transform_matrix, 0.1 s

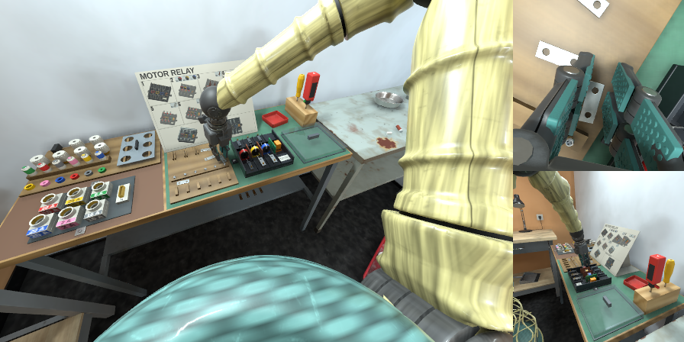R 655 12 32, 23 9 -97, 38 -92 1, 21. Camera 127 -18 482, 66 -15 -74, -22 -98 0
matrix: 0.895 0.384 0.225 0.655 0.374 -0.923 0.088 0.012 0.242 0.005 -0.970 0.032; gripper: 0.021

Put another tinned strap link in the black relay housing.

matrix: 0.895 0.384 0.227 0.655 0.372 -0.923 0.096 0.012 0.246 -0.002 -0.969 0.031; gripper: 0.000
